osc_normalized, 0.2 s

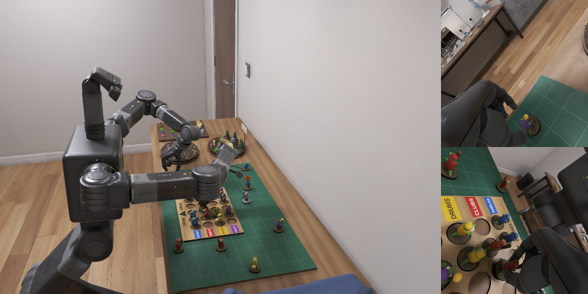R 384 49 58, -11 18 -98, -87 -49 1, 5, tips 15 31 124, 16 59 126, 7 43 70, -10 41 62, -21 39 56. L 282 332 82, 0 0 -100, 92 -39 0, 24, tips 15 -20 124, 15 -74 126, 7 -43 74, -10 -40 66, -22 -39 59. Base. Camera 185 -1206 875, 19 89 -41, 98 -22 -1

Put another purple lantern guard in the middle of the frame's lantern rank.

[0.002, -0.004, -0.001, 0.000, 0.000, 0.000, 1.00, 0.000, 0.000, 0.000, 0.000, 0.000, 0.000, 0.000, 0.000, 0.000, 0.000, 0.000, 0.000, 0.000, 0.000, 0.000, -0.001, -0.006, -0.001, 0.000, 0.000, 0.000, 0.50, 0.000, 0.000, 0.000, 0.000, 0.000, 0.000, 0.000, 0.000, 0.000, 0.000, 0.000, 0.000, 0.000, 0.000, 0.000, 0.000, 0.000, 0.000]
